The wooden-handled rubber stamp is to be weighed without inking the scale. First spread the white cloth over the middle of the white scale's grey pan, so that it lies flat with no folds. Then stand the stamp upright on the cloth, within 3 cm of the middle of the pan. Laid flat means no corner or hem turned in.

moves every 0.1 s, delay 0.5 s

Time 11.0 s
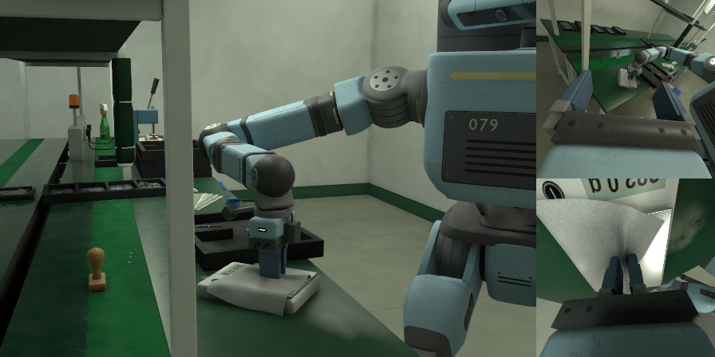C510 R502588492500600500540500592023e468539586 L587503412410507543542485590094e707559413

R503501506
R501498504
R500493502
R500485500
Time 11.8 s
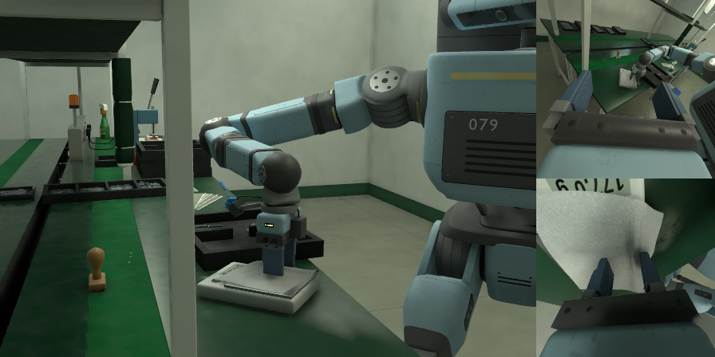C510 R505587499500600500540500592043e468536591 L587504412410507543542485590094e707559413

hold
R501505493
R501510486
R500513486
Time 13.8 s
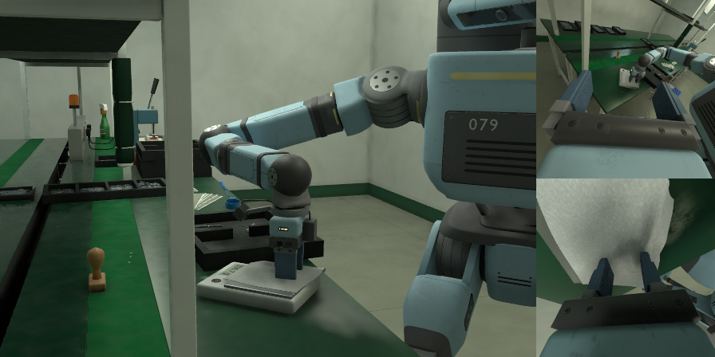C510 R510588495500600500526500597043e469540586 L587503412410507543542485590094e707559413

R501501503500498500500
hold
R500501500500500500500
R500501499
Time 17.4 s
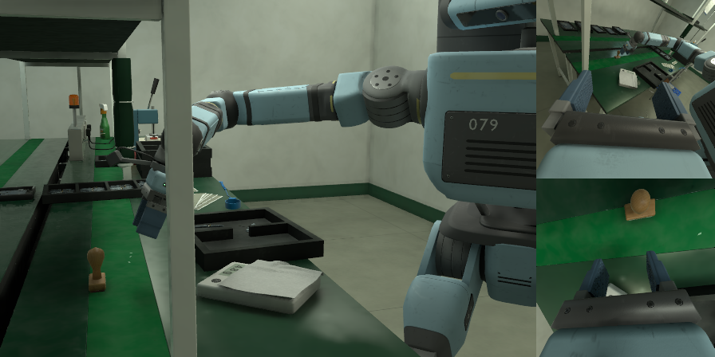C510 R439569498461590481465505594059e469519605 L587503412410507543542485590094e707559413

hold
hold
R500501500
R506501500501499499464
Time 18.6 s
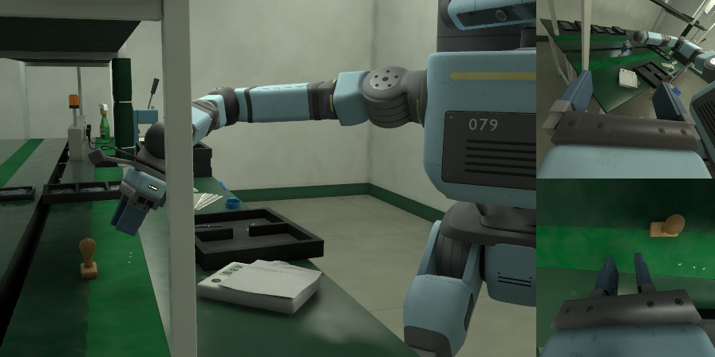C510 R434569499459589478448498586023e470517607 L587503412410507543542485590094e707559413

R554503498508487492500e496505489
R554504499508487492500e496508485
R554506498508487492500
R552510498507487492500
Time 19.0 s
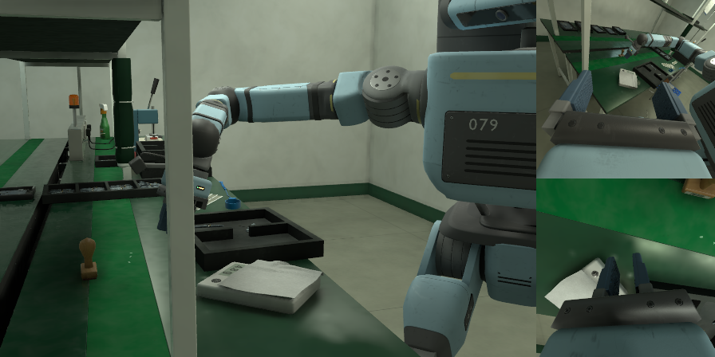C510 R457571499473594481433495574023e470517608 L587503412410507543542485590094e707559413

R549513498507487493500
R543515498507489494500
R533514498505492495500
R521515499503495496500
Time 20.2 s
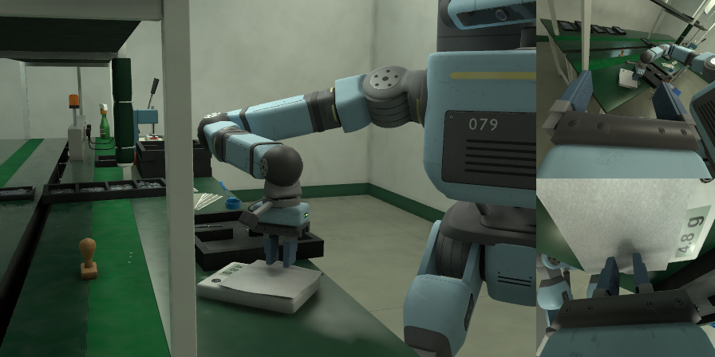C510 R506585499500600500408500540023e468533591 L587503412410507543542485590094e707559413

hold
R500499501
R500495501
R500488500
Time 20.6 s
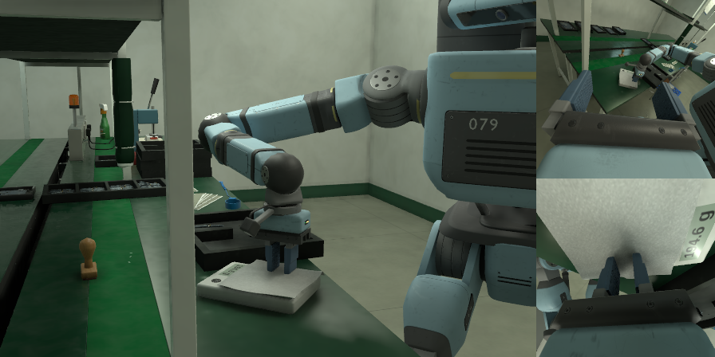C510 R506588500500600500408500540023e468533592 L587503412410507543542485590094e707559413

R499480499
R499481499
R500491499
hold
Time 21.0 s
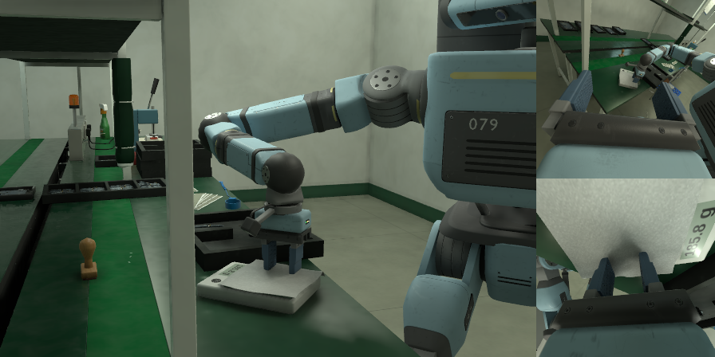C510 R507588500500600500408500540040e468533592 L587504412410507543542485590094e707559413

hold
R500500500
R495495501500501501519
R486486502499504502500
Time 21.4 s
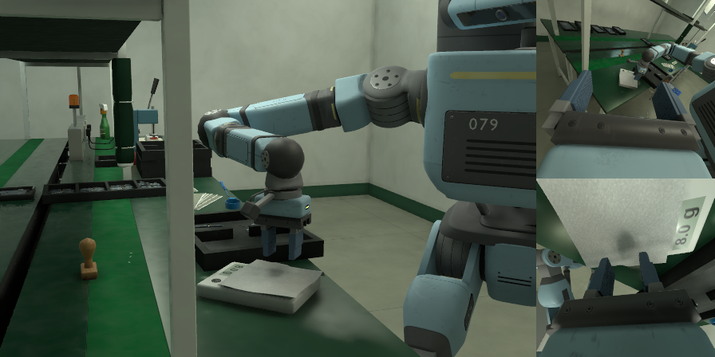C510 R506581500500600500408500540040e467531592 L587503412410507543542485590094e707559413

R476481504498508505500
R466484506497511507500
R457489508496513508500
R450491509495514509500
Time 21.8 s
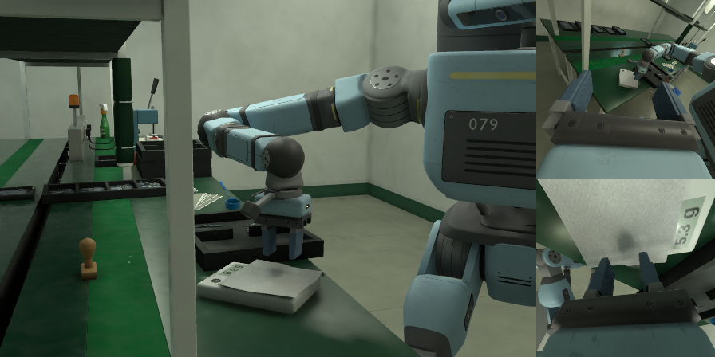C510 R506581500500600500408500540040e467531592 L587503412410507543542485590094e707559413

R447492510495514509500
R445494510495514508500
R445496509494513507500
R446496509494512507500
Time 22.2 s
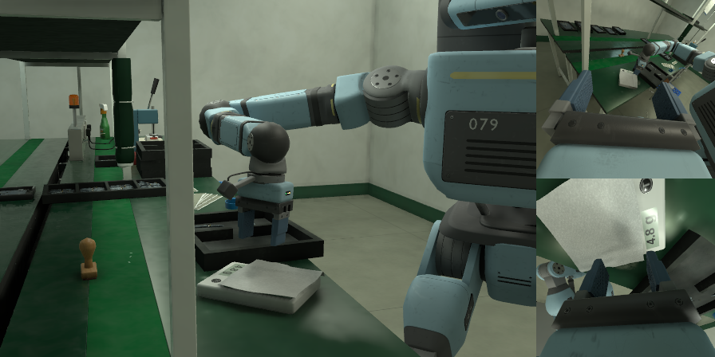C510 R494574502492600497415495552059e468525597 L587503412410507543542485590094e707559413

R445496510494512508500
R445497510493513508500
R446498510492513507500
R446499510492512507500
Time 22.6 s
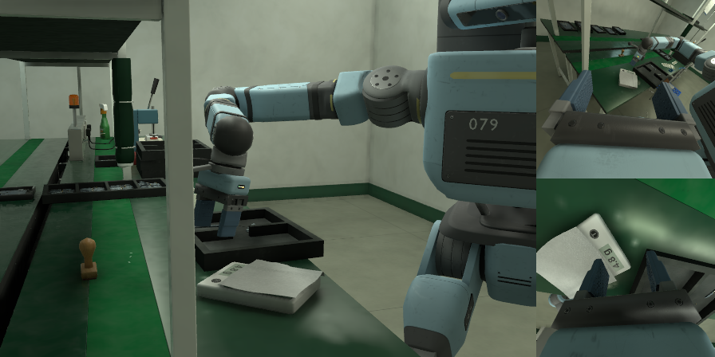C510 R471571506478597492429490570059e470517607 L587503412410507543542485590094e707559413

R446499510492511507500
R447499510492511507500
R454499508493510506500
R465500506494508504500
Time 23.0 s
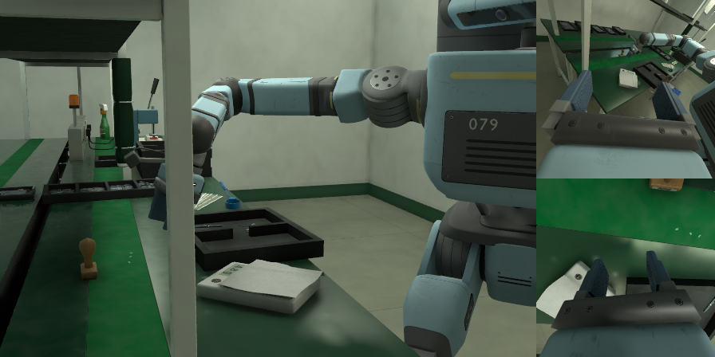C510 R446569510466593488445491583059e472511613 L587503412410507543542485590094e707559413

R479501503496505503500
hold
R499500500
hold
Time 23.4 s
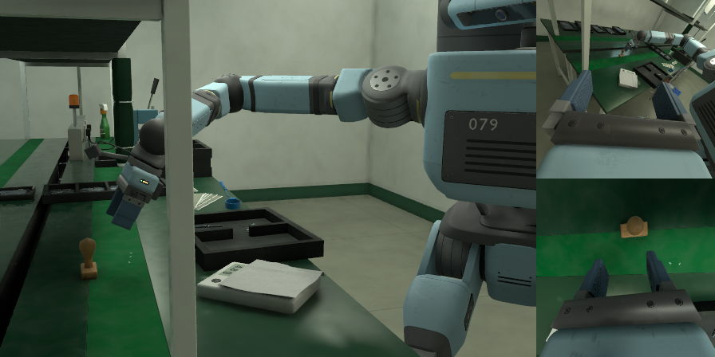C510 R423569514455588484460497592059e473509615 L587503412410507543542485590094e707559413

hold
R495509498
R490519496
R487526495
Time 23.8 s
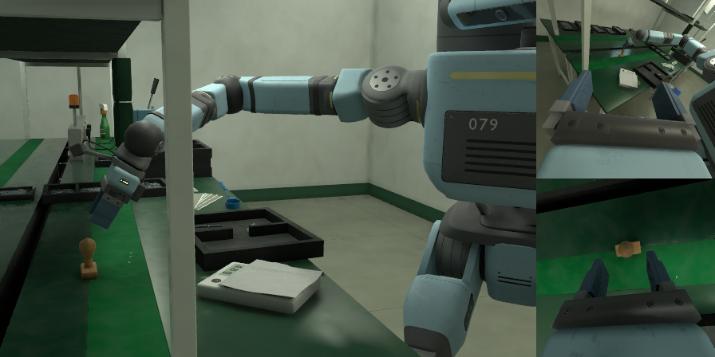C510 R415569515451585482466500594059e473509615 L587503412410507543542485590094e707559413

R485527495
R487524495
R489518496
R494510498
hold
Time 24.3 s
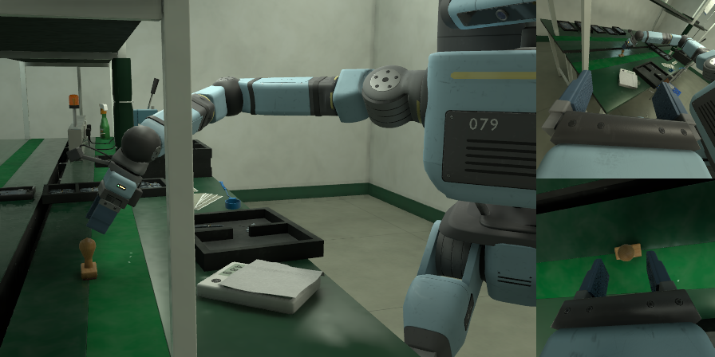C510 R413573514451585482466500594059e472512613 L587503412410507543542485590094e707559413

hold
R500499500500500500460
R500500500500500500460
R500500500500500500460
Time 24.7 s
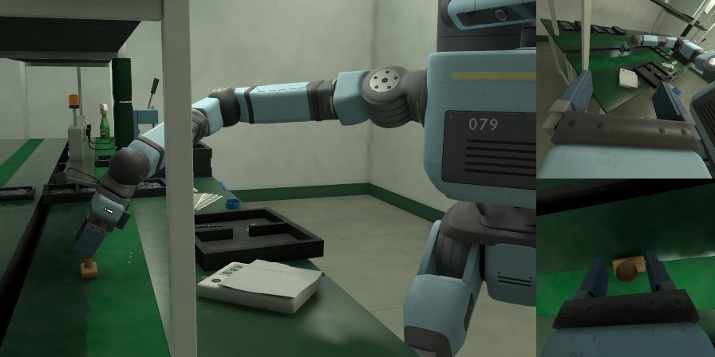C510 R407583512451585482466500594059e470518608 L587503412410507543542485590094e707559413

R500500500500500500460
R500500500500500500469
hold
hold
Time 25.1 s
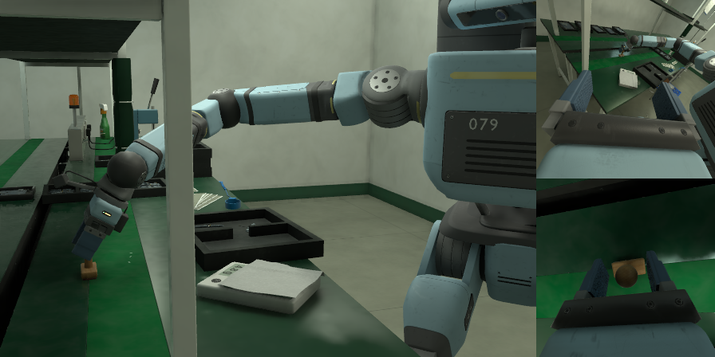C510 R407584512451585482466500594059e470518608 L587503412410507543542485590094e707559413

hold
R501486500
R502471500
R511460497500499500500
R523459494500498500500
R537471490500496500500
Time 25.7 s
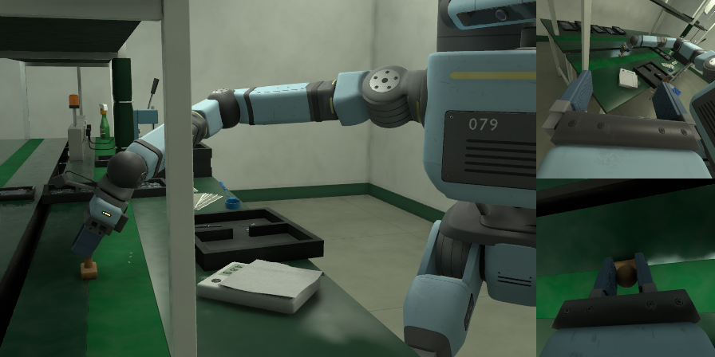C510 R407584512451585482466500594030e470518608 L587503412410507543542485590094e707559413

R547486487500495500500
R552496486500495499500
R553500486500495499500
R553501485500494500500
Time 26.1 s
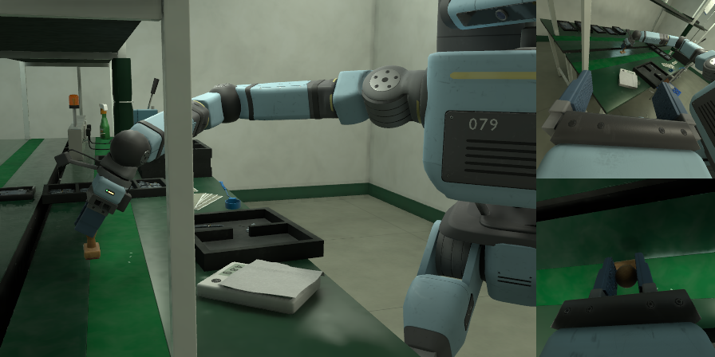C510 R410571511451585482465500594030e471515610 L587503412410507543542485590094e707559413

R554501485500494500500
R554501486500495500500
R553501485500495499500
R553501485500494499500e494510486
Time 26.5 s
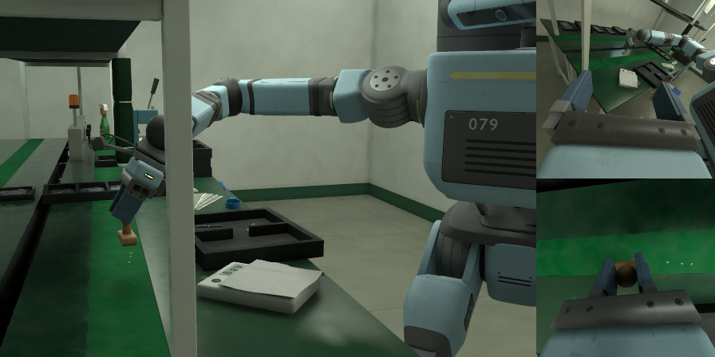C510 R431565506453585478459500591030e472511613 L587503412410507543542485590094e707559413

R553501485500494500500
R553500485500495500500
R554502486500495499500
R553503486500494499500
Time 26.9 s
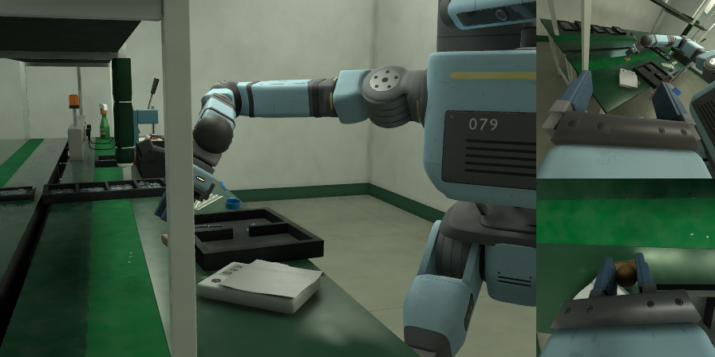C510 R455565500454585474451500587030e471513612 L587503412410507543542485590094e707559413

R550505486500494500500
R538510489500496500500
R523515494
R511511498
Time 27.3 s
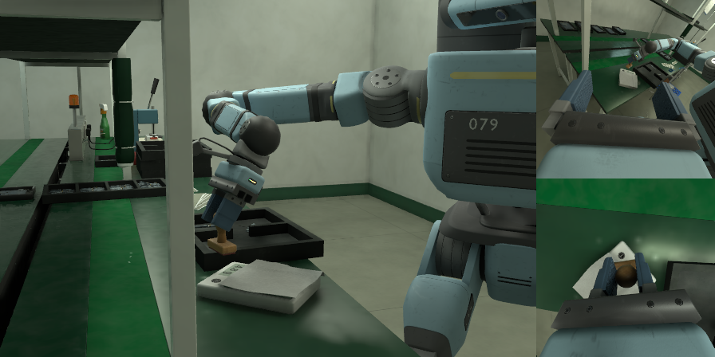C510 R479565494457585471444500583030e469519604 L587503412410507543542485590094e707559413

hold
hold
hold
hold
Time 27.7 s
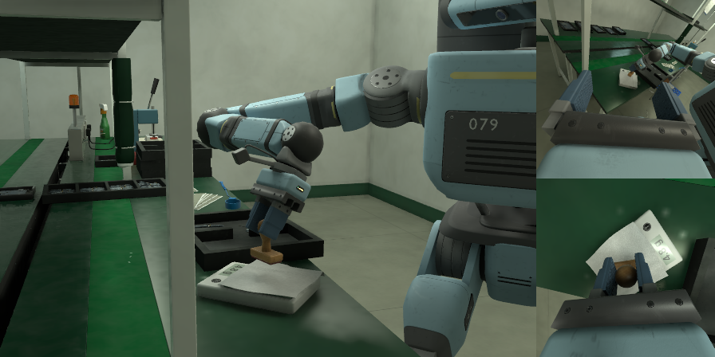C510 R498568489459585468438500579030e467530592 L587504412410507543542485590094e707559413

hold
R500507499
R500513499
R500513500
R500509501
R500505500
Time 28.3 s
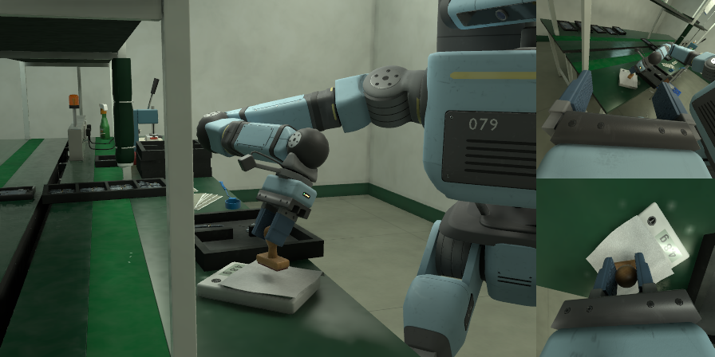C510 R499570489459585468438500579030e467532590 L587503412410507543542485590094e707559413

hold
R500501500
hold
R500501500500500500532
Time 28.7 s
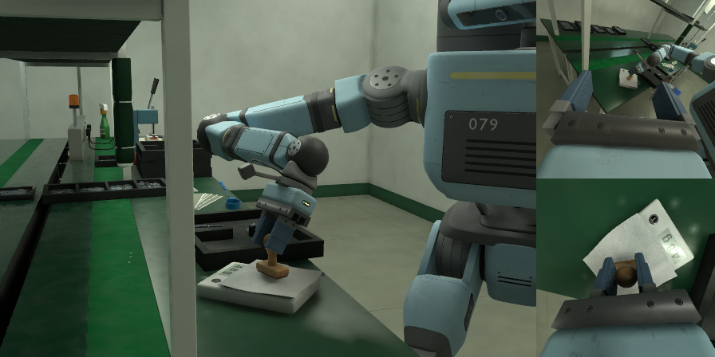C510 R499575488459585468438500579030e467533590 L587504412410507543542485590094e707559413

hold
hold
hold
R500498501
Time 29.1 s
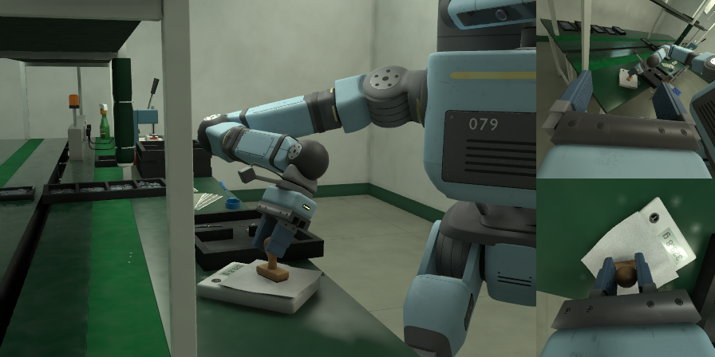C510 R499576488459585468438500579030e468534590 L587503412410507543542485590094e707559413

R503487503
R506475505
R507464505
R506457504
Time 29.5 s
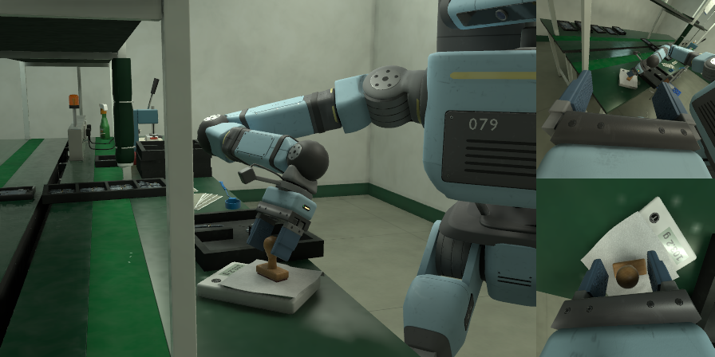C510 R499576488459585468438500579062e468534590 L587504412410507543542485590094e707559413

R504451502
R501451501
R500460500
R500471500
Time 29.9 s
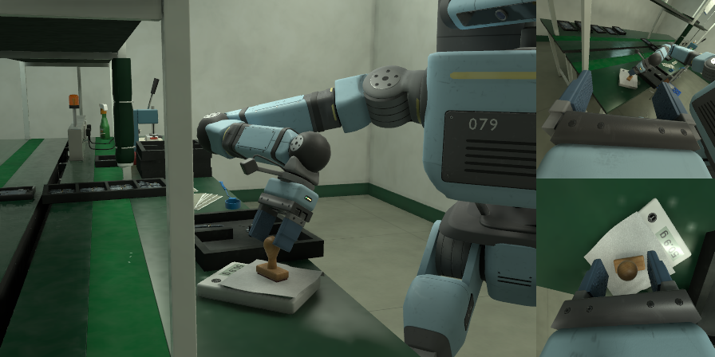C510 R500570490459585468438500579062e467532590 L587503412410507543542485590094e707559413

R500485500
hold
hold
hold
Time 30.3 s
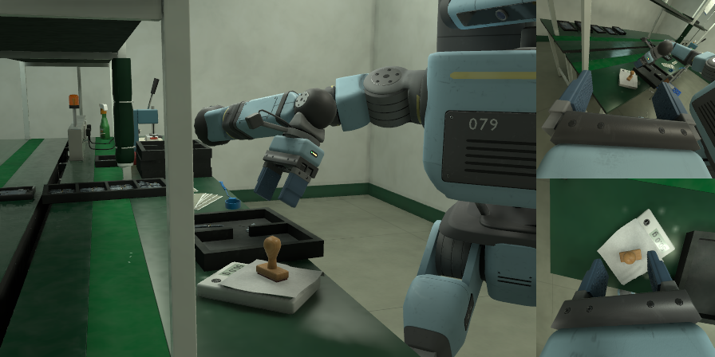C510 R502550491459585468438500579062e466527588 L587503412410507543542485590094e707559413

hold
hold
hold
hold
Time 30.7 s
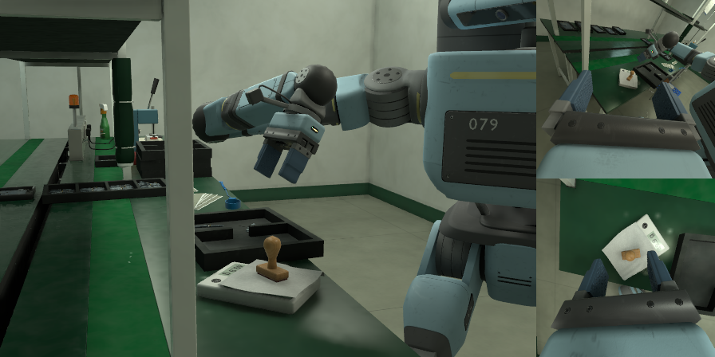C510 R502542491459585468438500579062e465526586 L587503412410507543542485590094e707559413

hold
hold
hold
hold
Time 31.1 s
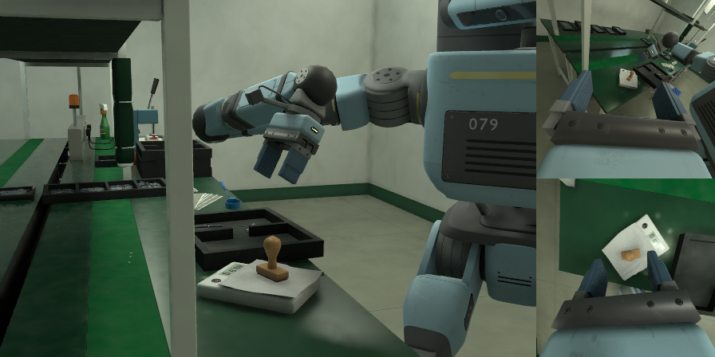C510 R502542491459585468438500579062e465526586 L587503412410507543542485590094e707559413

hold
hold
hold
hold
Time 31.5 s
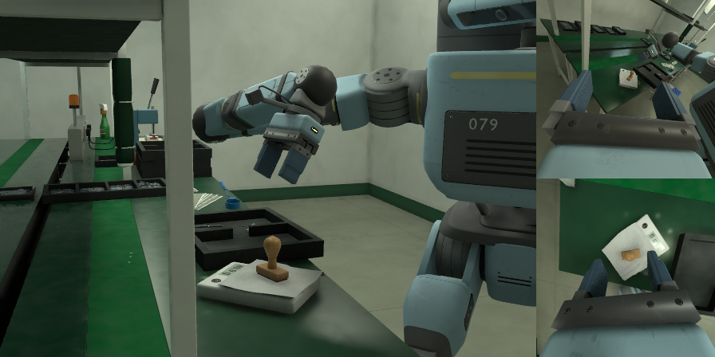C510 R502542491459585468438500579062e465526586 L587503412410507543542485590094e707559413

done
